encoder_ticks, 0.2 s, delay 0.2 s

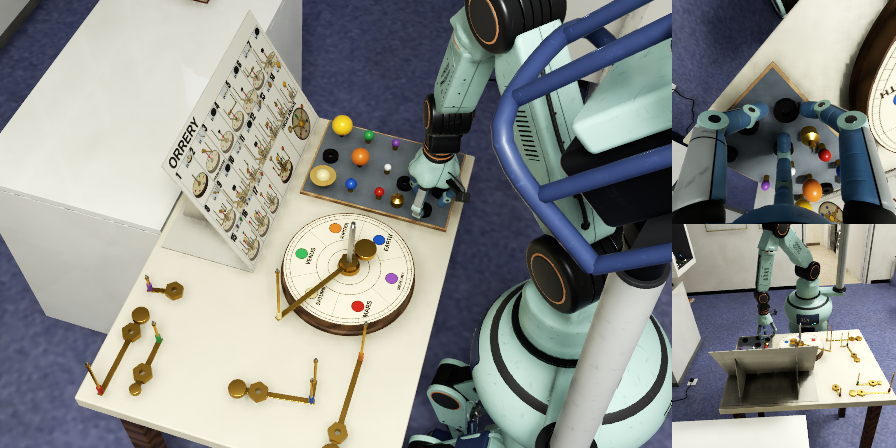R joints 41 30 131 22 14 -86, 248 -242 43, 0 0 -100, 92 39 0, 42, tips 0 -29 146, 25 15 146, -25 14 147. Torso joints 277. Base. Camera 113 698 1265, 19 -54 -82, -92 -38 4
2518,2392,3537,2304,2209,1073,42,0,-29,146,25,15,146,-25,14,147,277,0,0,2048

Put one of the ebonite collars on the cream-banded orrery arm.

2509,2411,3536,2313,2187,1071,42,0,-29,147,25,15,147,-25,14,147,277,0,0,2048
